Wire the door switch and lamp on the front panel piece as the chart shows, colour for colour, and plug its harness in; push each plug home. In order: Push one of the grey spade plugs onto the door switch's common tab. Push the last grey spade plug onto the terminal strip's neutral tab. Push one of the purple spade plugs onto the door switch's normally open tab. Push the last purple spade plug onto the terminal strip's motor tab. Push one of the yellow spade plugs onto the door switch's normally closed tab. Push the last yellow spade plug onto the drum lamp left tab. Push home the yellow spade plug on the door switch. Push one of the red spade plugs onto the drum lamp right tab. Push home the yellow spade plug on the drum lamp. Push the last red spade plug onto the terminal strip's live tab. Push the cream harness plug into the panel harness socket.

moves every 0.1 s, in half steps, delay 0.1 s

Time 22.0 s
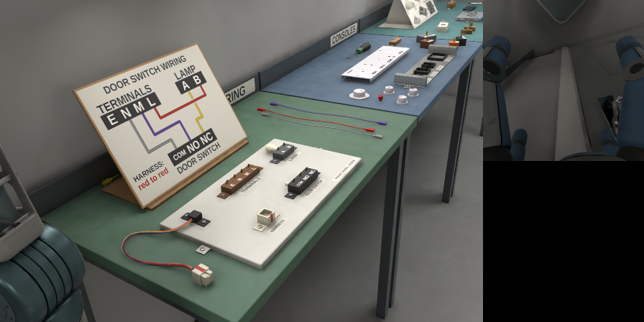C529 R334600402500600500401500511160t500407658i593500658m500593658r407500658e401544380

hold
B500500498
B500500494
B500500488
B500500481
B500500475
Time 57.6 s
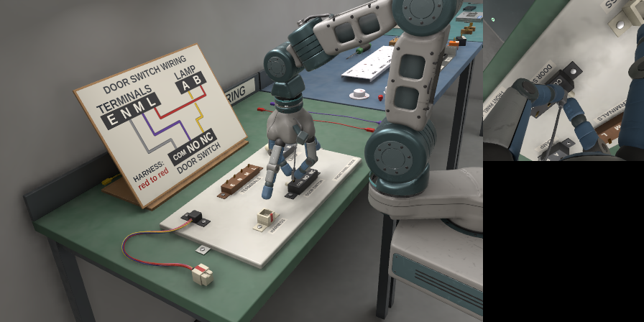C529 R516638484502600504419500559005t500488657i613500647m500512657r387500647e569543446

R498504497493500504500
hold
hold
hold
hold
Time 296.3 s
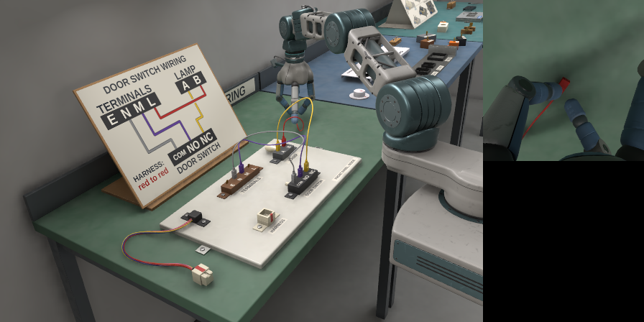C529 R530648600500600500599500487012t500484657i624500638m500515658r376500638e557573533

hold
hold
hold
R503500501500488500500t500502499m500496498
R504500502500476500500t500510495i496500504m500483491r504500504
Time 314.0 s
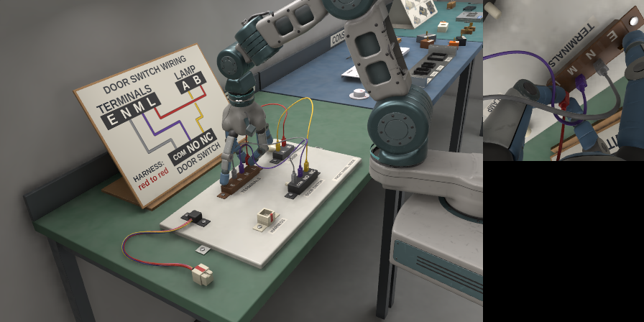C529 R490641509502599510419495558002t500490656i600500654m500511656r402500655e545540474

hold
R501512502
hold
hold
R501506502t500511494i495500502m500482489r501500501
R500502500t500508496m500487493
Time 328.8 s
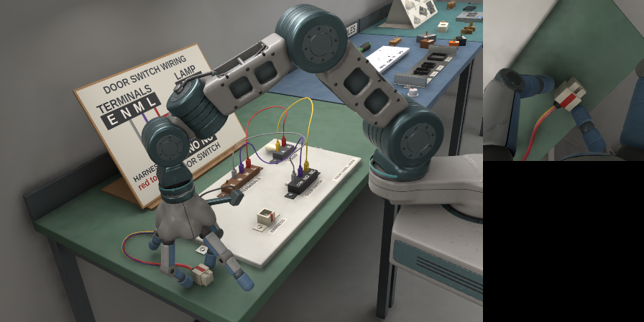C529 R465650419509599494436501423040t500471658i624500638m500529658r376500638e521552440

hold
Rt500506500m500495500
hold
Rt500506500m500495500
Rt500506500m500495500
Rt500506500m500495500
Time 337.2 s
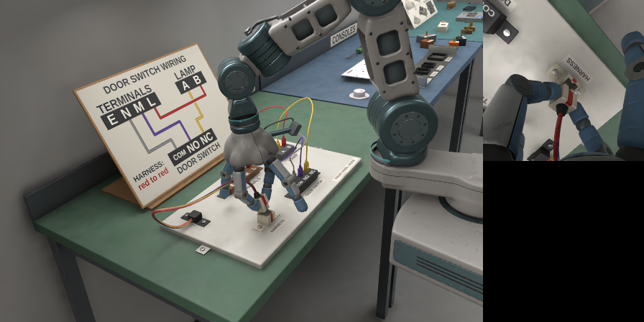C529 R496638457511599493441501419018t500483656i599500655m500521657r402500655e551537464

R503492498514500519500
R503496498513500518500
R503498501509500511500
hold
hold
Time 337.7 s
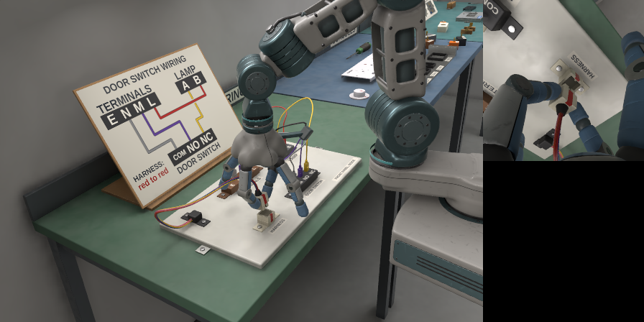C529 R497636457498600503441501419018t500483656i599500655m500521657r402500655e560535461

hold
R502502496501500506500
R508504493506500513500
R514506492509500518500
R515506491511500522500
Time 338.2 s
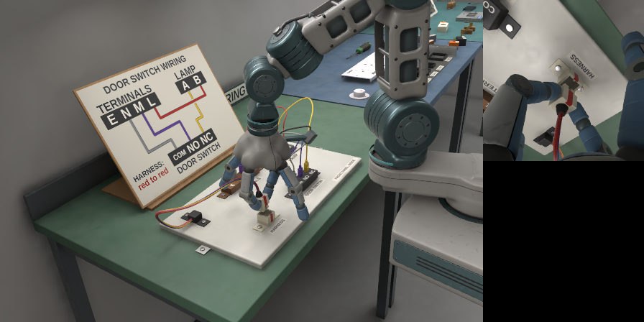C529 R497637456492600505441499419018t500483656i599500655m500521657r402500655e563535461

R514504492509498518500
R509502495506498513500
R503504498
R502506499
R502508499
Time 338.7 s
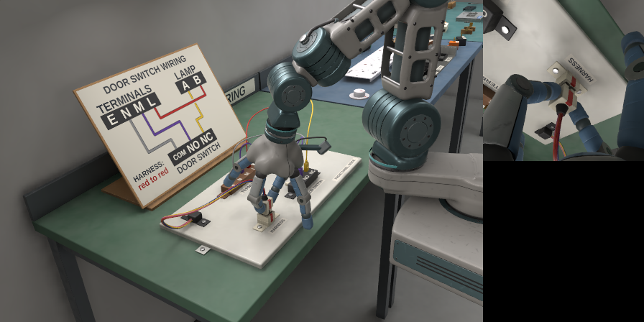C529 R499639455480597510442497418018t500483656i599500655m500521657r402500655e571535460

R500508500
R501508502
R501508502
hold
hold
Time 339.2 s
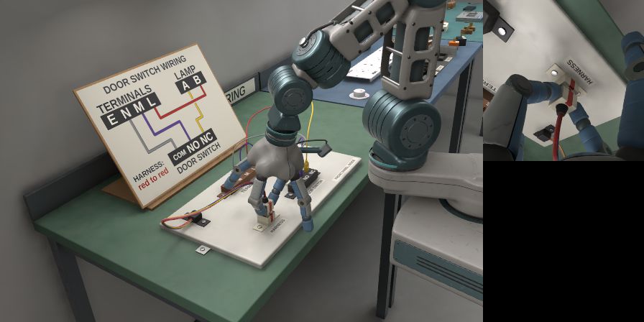C529 R500640455480597510442497418018t500483656i599500655m500521657r402500655e570534460

hold
R500510500
R501514502
R501516502498500501500
R501518502t500531479i499500501r501500500
R501520502497500502500e489500509
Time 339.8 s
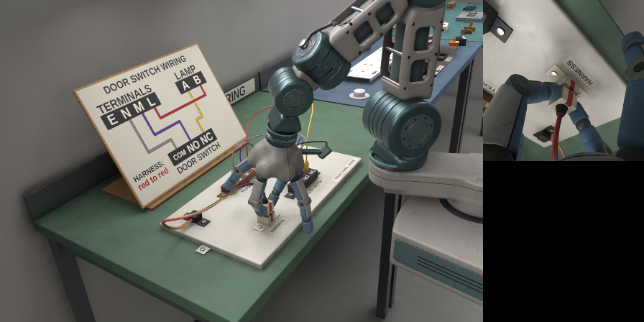C529 R499641455479597510442496419018t500483656i599500655m500520657r402500655e570534460

R501522502t500533476m500452459e488500512
R501518502496500500500e490500511
R499520503e488500507
R499522503e485500507
R499524503500500500500e483500503
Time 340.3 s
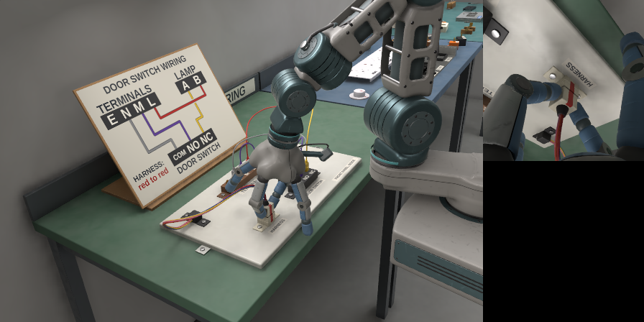C529 R500642455477597507442493419018t500484655i598500656m500521657r403500656e569534463

Re482500501
R498524501
hold
hold
R498512501e488502507
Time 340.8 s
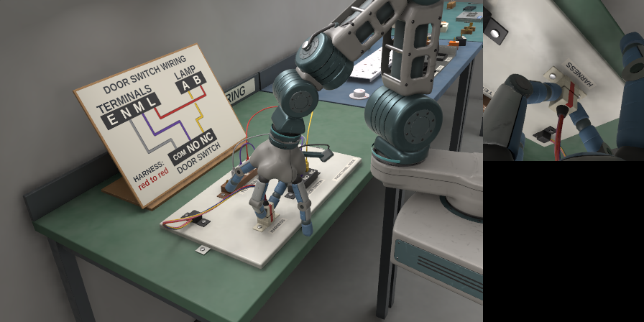C529 R500642455476597507442492419018t500484655i598500656m500521657r403500655e569534464

R498500501e497500514
R498496501e498500513
R498494501e499498510
R498496501
R498500501
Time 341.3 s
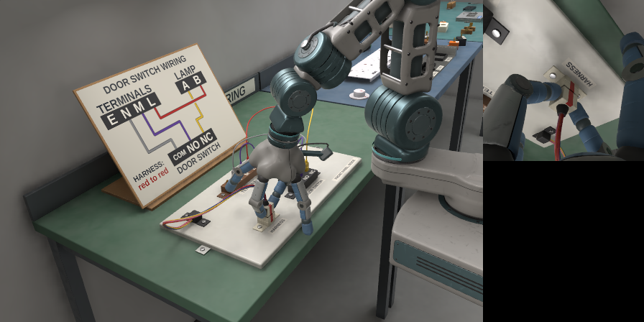C529 R500642455478597507442493419018t500484655i598500656m500521657r403500655e569535467

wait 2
Rt500525484m500460471
Rt500509496m500485493
Rt500499500m500501500
Rt500497500m500503500
Rt500495500m500505500
Rt500490501i513500493m500507500r488500494
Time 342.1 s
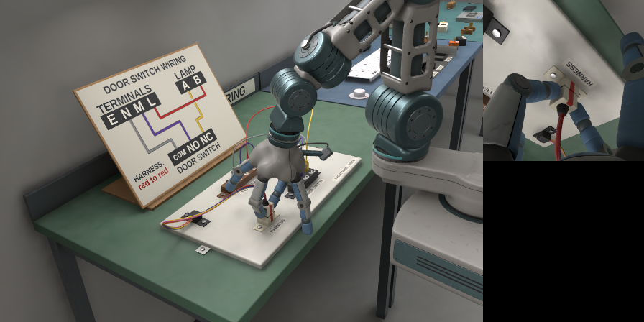C529 R500641455477597507442493419024t500481656i598500656m500524657r403500655e569534467

Rt500490501i515500491m500506500r485500492
Rt500493501i515500491m500503500r481500489
Ri512500491r486500490
Ri512500491r488500490
Ri509500492r492500493
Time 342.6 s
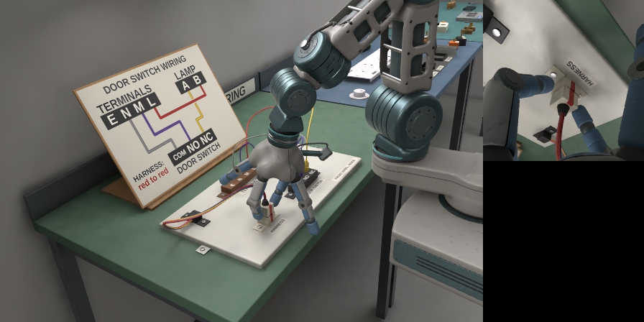C529 R499641455477597507442493419040t500471657i614500647m500530657r384500645e569534467

Ri507500494
hold
hold
R501490502
R501476502e514500515
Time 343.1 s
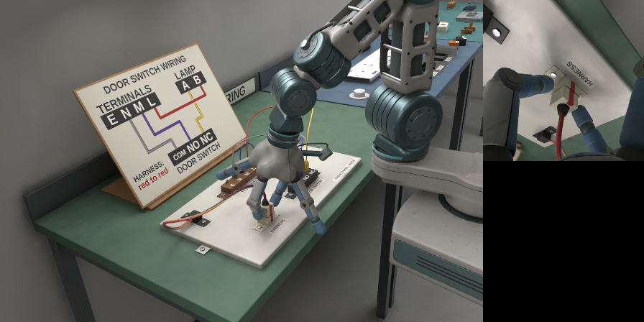C529 R499641455477597507442493419040t500470657i624500639m500530657r377500639e569534467

R500456500e523500523
R503440498499504498500
R515428486497520490500
R528426473492540484500
R542444465487562478500
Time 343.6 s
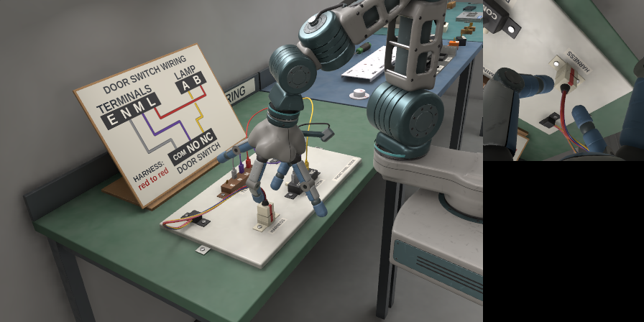C529 R502627454482598507434494425040t500470657i624500638m500530657r376500638e576535471

R551470464481576476500
R545488477480584491500
R531496493486586508500
R524502504491586520500
R520506509498586524500
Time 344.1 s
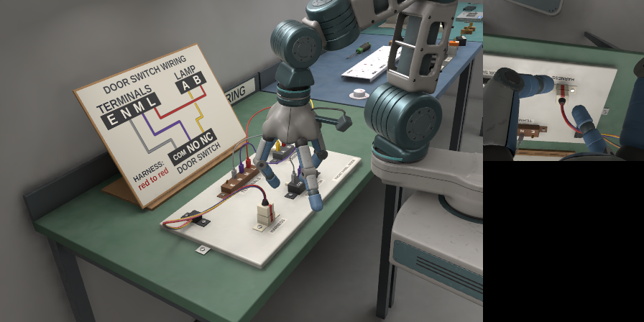C529 R512621448492600501402492480040t500470657i624500638m500530657r376500638e582536472

R516506511507586526500e523522535
R513506511511582526500e483510541
R511504510513574522500e451496527
R508504509513564518500e440486501
R506504506512552512500e448482480
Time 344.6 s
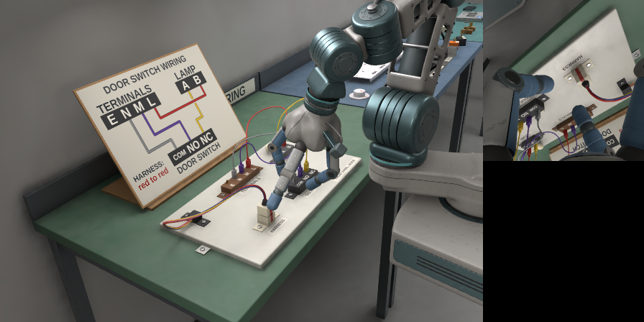C529 R516622451475595519419469550040t500470657i624500638m500530657r376500638e584539480

R505502504510540508500e459482471
R504502502509528506500
R503502501505518504500
R502502499503508501500
R501500502
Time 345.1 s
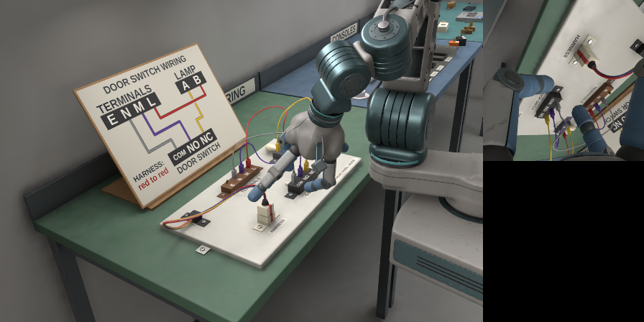C529 R517622452477591534444458571040t500470657i624500638m500530657r376500638e575536474

hold
hold
hold
hold
hold
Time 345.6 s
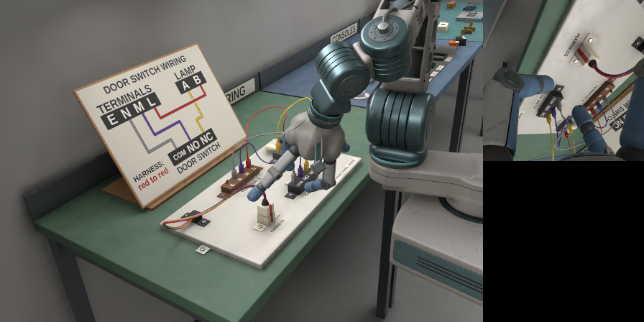C529 R517622453477591535444458572040t500470657i624500638m500530657r376500638e575536474

hold
hold
hold
hold
hold
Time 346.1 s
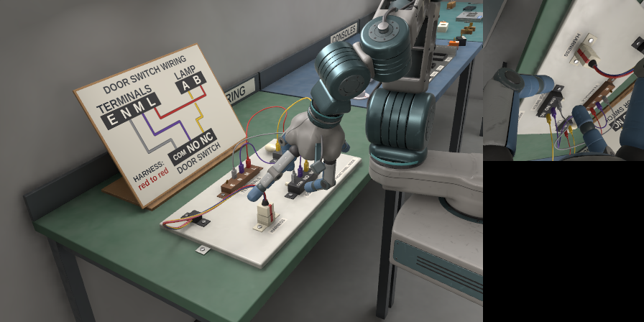C529 R517622453477591535444458572040t500470657i624500638m500530657r376500638e575536474

done
